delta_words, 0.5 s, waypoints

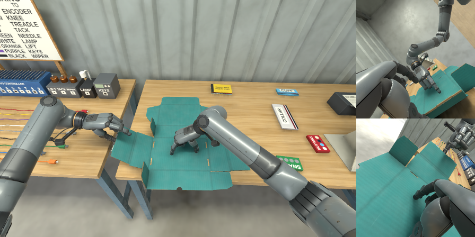R 23 609 400, -2 100 0, -100 -2 0, 62, tips 17 -8 122, 28 97 126, 6 44 75, -13 40 67. L -222 508 402, 61 79 2, -79 61 -1, 46, tips 17 -4 124, 27 -90 125, 6 -44 75, -13 -40 67. Base. Head 0 46. Camera 626, 0 72 70, 100 0 0

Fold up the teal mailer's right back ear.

R right 3 down 8 tipright 1 close 4t499501500i500494501m500500500r500500500 L left 15 up 1 away 3 tipleft 20 close 1t499500500i500500501m500499500r500500500 B500500500
